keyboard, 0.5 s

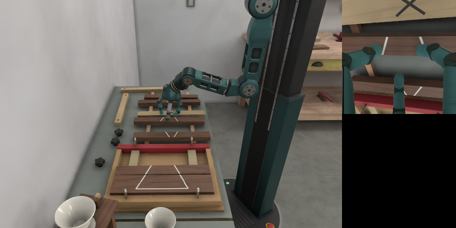R -18 668 1098, -15 99 -2, 82 11 -56, 62, tips 0 -39 152, 34 20 153, -34 20 152. Base. Camera 739, 0 52 86, 100 1 0

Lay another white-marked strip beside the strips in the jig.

> r1
